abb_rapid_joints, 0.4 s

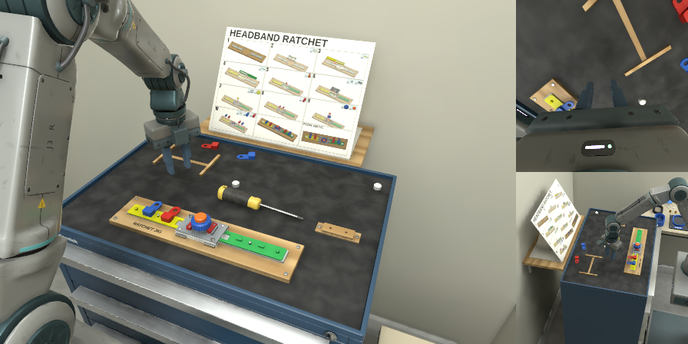R joints -4 25 11 105 -7 51 -43, 534 108 56, 1 -1 -100, 88 -47 1, 32. Torso joints 551. Base. Camera -39 -368 538, 74 35 -57, 43 -90 0
MoveAbsJ [-4.5,24.6,11.0,105.0,-6.8,50.7,-43.0], vmax, fine, tool0;
g_MoveTo 31.7;
Set_torso [550.6];
Set_base [0.0,0.0,0.0];

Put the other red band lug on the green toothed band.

MoveAbsJ [-8.5,38.5,5.0,80.4,-4.2,60.6,-23.3], vmax, fine, tool0;
